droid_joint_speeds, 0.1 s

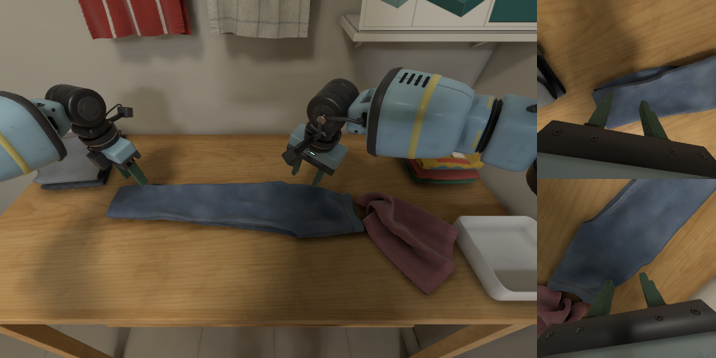R joints 120 20 -103 75 -90 69 -90, 624 -89 100, 19 11 -98, 55 81 19, 45. L joints 107 42 -83 66 86 -80 -6, 644 334 79, 11 -10 -99, -49 -87 3, 46. Torso joints 411. Base. Head 0 45. Camera 193 0 519, 71 0 -71, 0 -100 0

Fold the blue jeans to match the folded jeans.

[0.05, 0.25, 0.01, 0.28, -0.01, 0.01, -0.48, 0.57, -0.02, 0.13, 0.04, 0.05, -0.01, -0.01, 0.41, 0.58, 0.000, 0.000, 0.000, 0.00, 0.00, 0.00]
